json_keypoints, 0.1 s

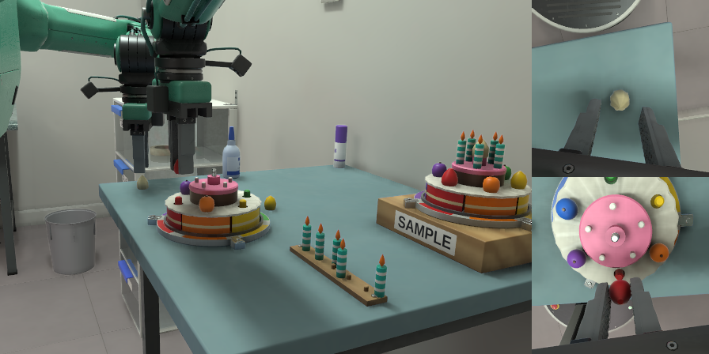R 379 -133 104, 0 -1 -100, 21 -98 1, 21. L 348 134 49, 0 0 -100, 24 97 0, 39. Camera 248 -854 260, 33 91 -23, 94 -34 3
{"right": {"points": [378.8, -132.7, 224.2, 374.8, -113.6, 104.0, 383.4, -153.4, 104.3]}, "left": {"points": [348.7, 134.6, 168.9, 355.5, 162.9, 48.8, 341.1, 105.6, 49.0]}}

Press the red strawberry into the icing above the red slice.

{"right": {"points": [373.7, -131.5, 207.6, 371.5, -122.4, 87.6, 375.7, -141.9, 87.7]}, "left": {"points": [349.4, 134.7, 168.2, 356.4, 163.1, 48.1, 341.9, 105.8, 48.2]}}
